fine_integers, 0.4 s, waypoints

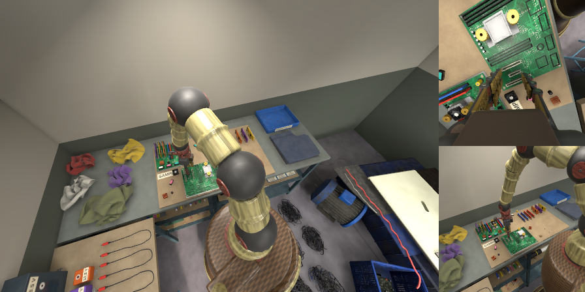R 549 -17 99, -1 -1 -100, -72 69 0, 49. Base. Camera 38 146 1044, 46 -37 -81, -63 -78 0
54871,-1730,9887,12228,-28774,94,4857,0,0,0

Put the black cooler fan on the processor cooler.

62387,5276,7202,18095,-25650,-20,4858,-9,0,1
